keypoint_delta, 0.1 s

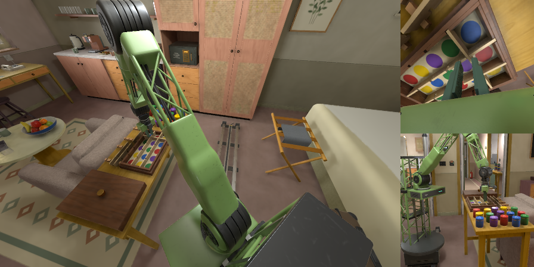R -365 694 691, 0 100 0, 57 0 82, 20. Base. Camera 754, 0 70 72, 100 0 0

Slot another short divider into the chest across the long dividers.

R485500501498500507502500493 B500500500
